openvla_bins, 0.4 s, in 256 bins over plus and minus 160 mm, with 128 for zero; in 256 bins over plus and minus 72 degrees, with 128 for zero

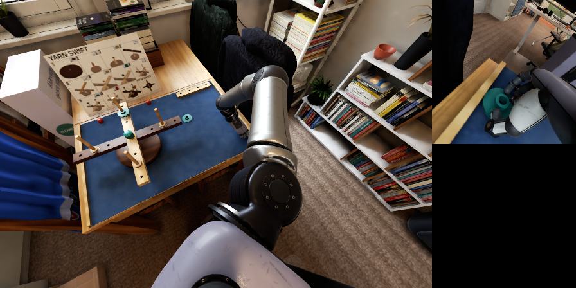R 146 -55 794, 33 33 89, 46 76 -45, 19, tips 14 17 91, 14 61 92, 5 37 62, -8 34 55. Base. Head -52 59. Camera 667, 0 -51 -86

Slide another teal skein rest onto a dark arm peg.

128 128 128 128 128 128 36 129 132 128 128 124 128 128 128 128 128 128 128 128 128 128 128 128
